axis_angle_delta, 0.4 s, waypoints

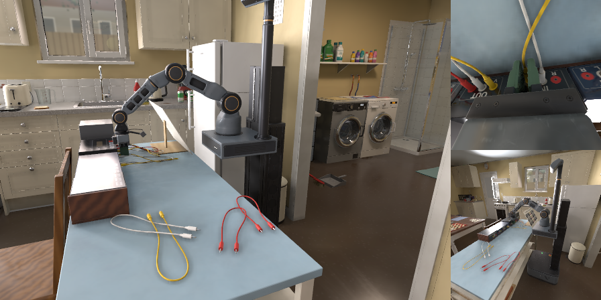R 599 -67 49, -2 0 -100, -2 100 0, 11. Base. Camera 658 1391 472, -37 -89 -28, -92 38 1

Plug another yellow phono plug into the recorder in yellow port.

position: 0.9 0.0 0.1; rotation: -0.12 -0.99 -0.10 0.7; gripper: 0.0
base: 0.0 0.0 0.0
